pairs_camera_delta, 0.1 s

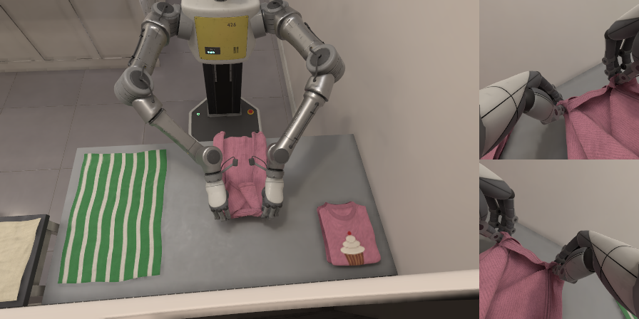R -49 206 984, 16 70 70, 8 69 -72, 0, tips 18 48 132, 23 63 137, 6 59 135, -11 53 131. L 94 199 992, -16 72 68, -8 -69 72, 0, tips 19 -50 131, 23 -65 136, 6 -61 135, -11 -56 131. Base. Camera 1844, 3 -45 -89

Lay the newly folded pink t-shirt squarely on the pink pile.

R: position x=+0 y=+17 z=+9 rotation rx=+1.8 ry=-0.1 rz=+0.2 thumb thumb_x=+3 thumb_y=+28 thumb_z=-15 index index_x=-2 index_y=-25 index_z=-11 middle middle_x=-1 middle_y=-10 middle_z=-5 | L: position x=+1 y=+17 z=+10 rotation rx=+1.9 ry=+0.0 rz=+0.1 thumb thumb_x=+2 thumb_y=-24 thumb_z=-12 index index_x=-2 index_y=+23 index_z=-9 middle middle_x=+1 middle_y=+10 middle_z=-5 ring ring_x=+0 ring_y=-1 ring_z=+0 | base forward=+0 left=+0 turn_left=+0.0
